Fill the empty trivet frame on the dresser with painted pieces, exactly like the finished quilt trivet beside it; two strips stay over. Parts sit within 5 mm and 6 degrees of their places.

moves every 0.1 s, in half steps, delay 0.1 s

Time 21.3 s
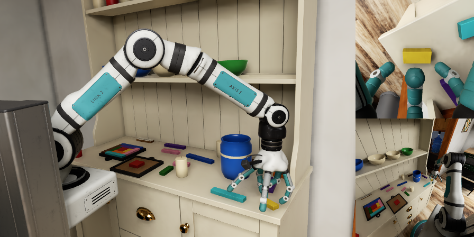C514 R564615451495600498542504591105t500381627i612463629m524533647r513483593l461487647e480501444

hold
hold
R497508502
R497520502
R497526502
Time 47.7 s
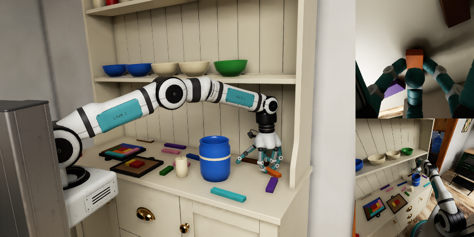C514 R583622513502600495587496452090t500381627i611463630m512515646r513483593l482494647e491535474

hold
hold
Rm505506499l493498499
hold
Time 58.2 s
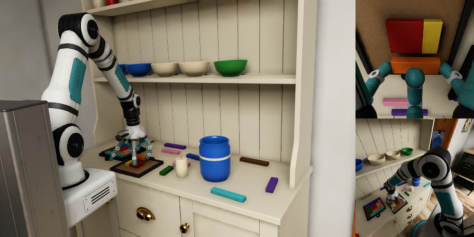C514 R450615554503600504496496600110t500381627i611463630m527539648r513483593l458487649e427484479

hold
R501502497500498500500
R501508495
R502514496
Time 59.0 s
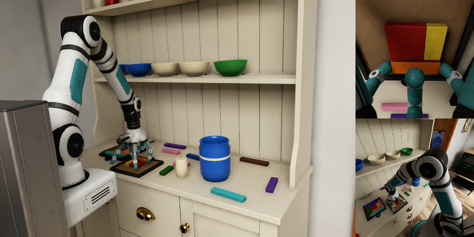C514 R450619554503600504495496600110t500381627i611463630m527539648r513483593l458487649e427485481

R500502496
hold
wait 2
Rm504506500l490497500
Rm507509500l487496500
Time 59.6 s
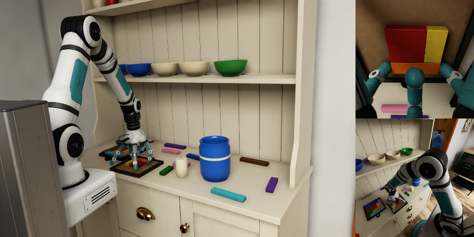C514 R450620554503600504495496600110t500381627i611463630m527539648r513483593l458487649e427485482

Rm508512499l486496500
R501498497m503503499l495498499
Rm499497499l502500499
Rl504501499
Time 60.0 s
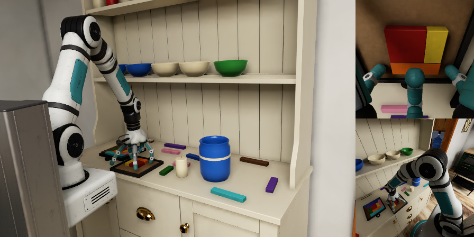C514 R449620554503600504495496600117t500381627i611463630m534548648r513483593l446483648e427485482

Rm498496499l503501499
hold
Rl501500499
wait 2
R501488497
R502476496501502502500
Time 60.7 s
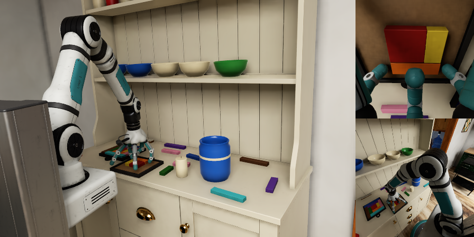C514 R449620554503600504495496600113t500381627i611463630m531543647r513483593l450484647e427485482

R510466489501514502500
R520462483498528501500
R534470475497546502500
R542482468498560504500
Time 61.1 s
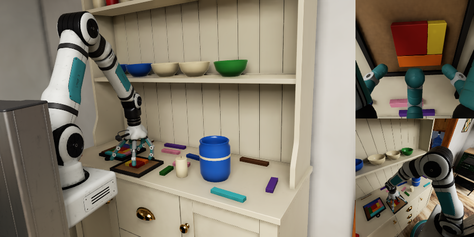C514 R451614552503600504505496600113t500381627i611463630m531543647r513483593l450484647e427483477

R546490463498566504500
R547494462498568504500
R547496462498568504500
R547496462499568505500
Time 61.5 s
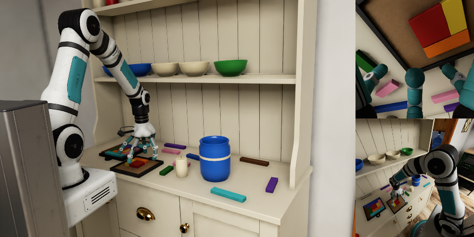C514 R461612545501600501550499587113t500381627i611463630m531543647r513483593l450484647e430482474

R547496462499568505500
R547498462500568504500
R546502463500566504500
R542504465500562504500
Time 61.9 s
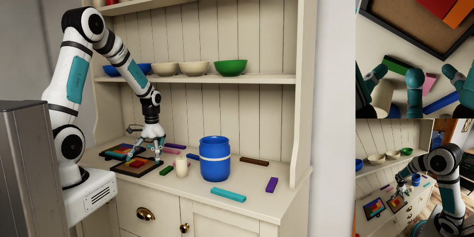C514 R470611538497600501586502551113t500381627i611463630m531543647r513483593l450484647e434481471

R536508471499552503500
R529512478501540502500
R517514485501524502500
R508514490500510500500
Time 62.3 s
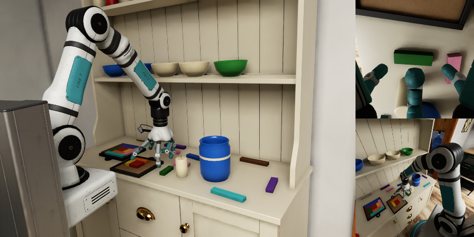C514 R478613532495600502599504515113t500381627i611463630m531543647r513483593l450484647e437482470

R502510496
hold
hold
hold
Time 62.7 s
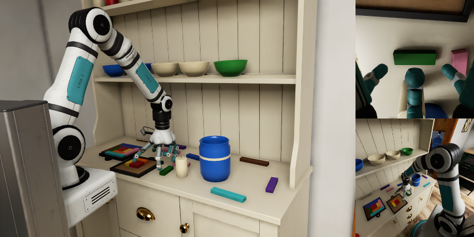C514 R479616531495600502599504510113t500381627i611463630m531543647r513483593l450484647e439482470

R499508498
R499518498
R499524498502502499500
R499522498
R498516497500500500500
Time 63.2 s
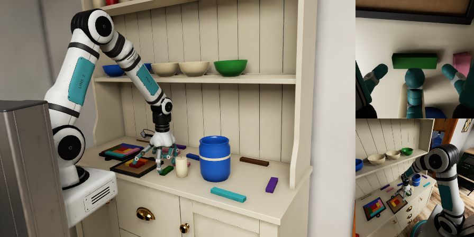C514 R479619531496600503599504510113t500381627i611463630m531543647r513483593l450484647e440483472

R499510498
hold
hold
R501498497
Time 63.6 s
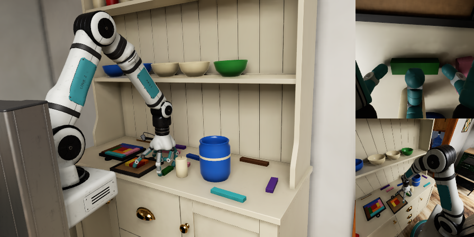C514 R479622531496600503599504510113t500381627i611463630m531543647r513483593l450484647e441484474

hold
Rm495493500l508502500
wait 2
Rl503501500
Rm498498500l503502500
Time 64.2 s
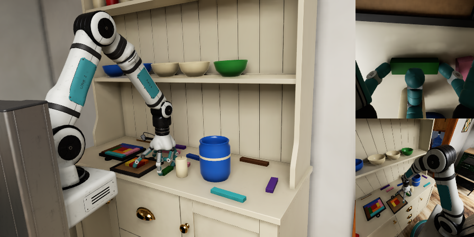C514 R479622531496600503599504510109t500381627i611463630m527537647r513483593l456485647e441484474

Rm497497500l504503500
Rm497496499l505504499
Rm496495499
Rm495495498l506504498
Rm494495498
hold
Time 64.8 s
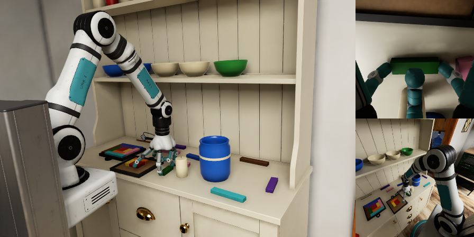C514 R479622531496600503599504510108t500381627i611463630m528537647r513483593l457486647e441484473

hold
R499486498
R496472500
R483458510500502500500
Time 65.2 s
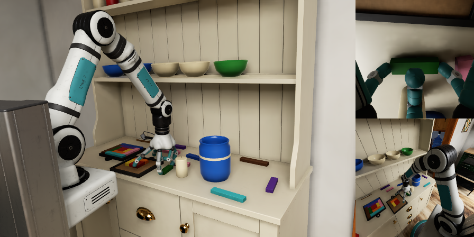C514 R479620531496600503599504510108t500381627i611463630m527536647r513483593l457486647e440484473

R462452523500504500500
R434462542500504500500
R412478555500506500500
R415494553500506500500
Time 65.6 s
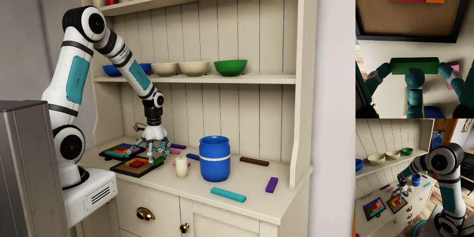C514 R468612538496600503600504507108t500381627i611463630m527536647r513483593l457486647e434481470

R432504543501506502500
R461514524
R484518508
R497512499
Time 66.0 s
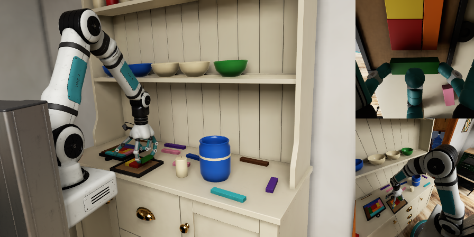C514 R456614546496600503600504504108t500381627i611463630m527536647r513483593l457486647e430482475

hold
hold
hold
R501502497500502500500
R501508497
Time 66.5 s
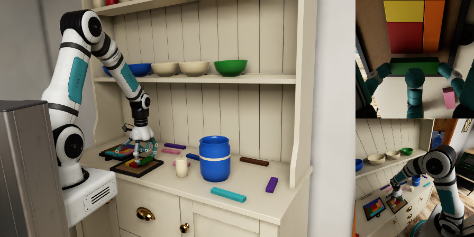C514 R456615546496600503600504503108t500381627i611463630m527536647r513483593l457486647e430482476

R501516497
R501518497
R499514498
R497510499
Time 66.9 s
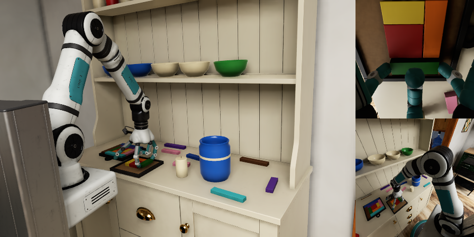C514 R456618546496600503600504503108t500381627i611463630m527536647r513483593l457486647e431484477

hold
R500502500
hold
hold
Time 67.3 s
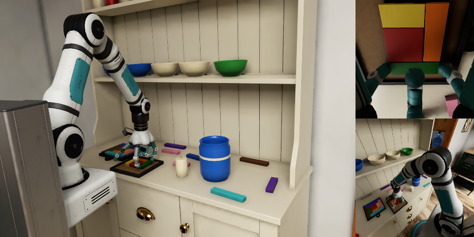C514 R455620547496600503600504503108t500381627i611463630m527536646r513483593l456486647e431484479

hold
Rm507510500l487496500
Rm509512500l486495500
Rm509512500l485495500
Rm504505500l495498500
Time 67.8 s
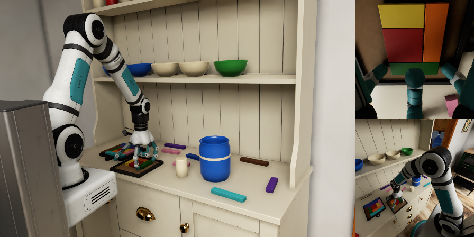C514 R455620547496600503600504503114t500381627i611463630m533544647r513483593l446483647e431484479

Rm499499500l502501500
Rl505501500
Rl504501500
Rm498499500
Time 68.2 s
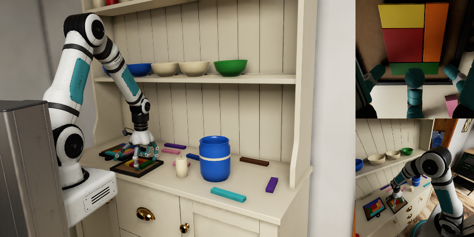C514 R455620547496600503600504503115t500381627i611463630m534545647r513483593l446483647e431484479

Rm499499500
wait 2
R501486497
R501470497
R502442496
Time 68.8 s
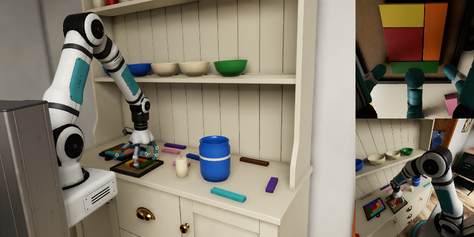C514 R455618547496600503600504503115t500381627i611463630m533545647r513483593l447483647e431484478

R508420493
R521398485
R539390476
R566402463
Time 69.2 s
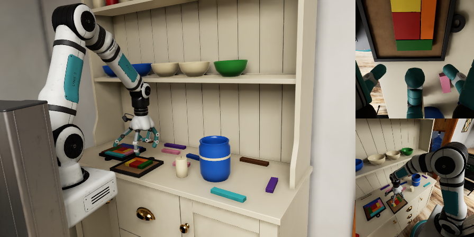C514 R458600545496600503600504503115t500381627i611463630m533545647r513483593l447483647e428479469

R590424451500498500500
R606450444500496500500
R614466441
R616476437499498498500
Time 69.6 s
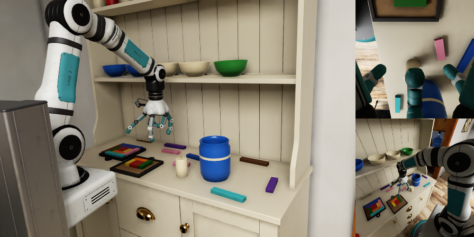C514 R478586535495600504600505505115t500381627i611463630m533545647r513483593l447483647e428476459

R616480437499496498500
R617484439
R619488438
R619492438
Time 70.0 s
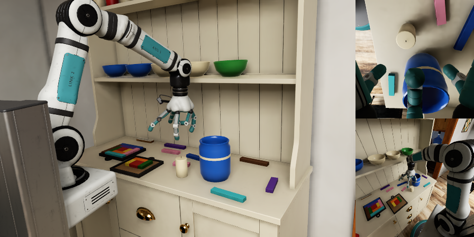C514 R503582522495600504600505506115t500381627i611463630m533545647r513483593l447483647e435477458

R616496437499498498500
R616498437
R616500437
R617504439
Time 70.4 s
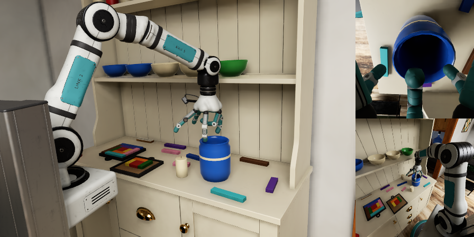C514 R528581509495600503600505507115t500381627i611463630m533545647r513483593l447483647e447481458

R617508439
R616514440
R613522439499498498500
R606540444499496498500
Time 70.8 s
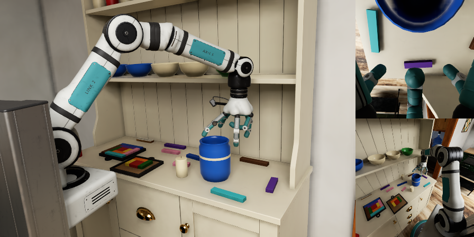C514 R553584497495600503600505508115t500381627i611463630m533545647r513483593l447483647e463490458

R597558449499494498500
R573584463499494498500
R547602477501494497500
R523598488501496497500
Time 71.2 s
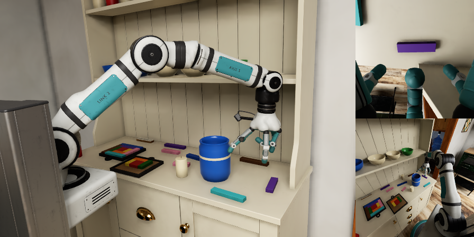C514 R572598487494600503599505512115t500381627i611463630m533545647r513483593l447483647e480505458

R509580495
R499556498
R497534499
R497514499
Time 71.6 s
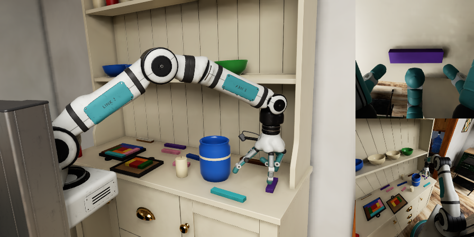C514 R574614486495600503599504513115t500381627i611463630m533545647r513483593l447483647e486513458

hold
hold
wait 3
R494496501
hold
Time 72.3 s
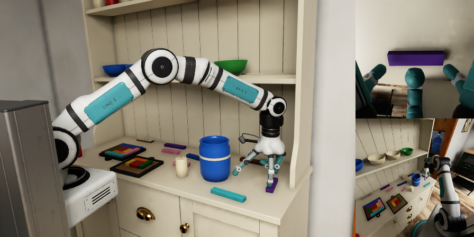C514 R574616486495600503599504513115t500381627i611463630m533545647r513483593l447483647e486514458

hold
hold
Rm507510500l489496500
hold
hold
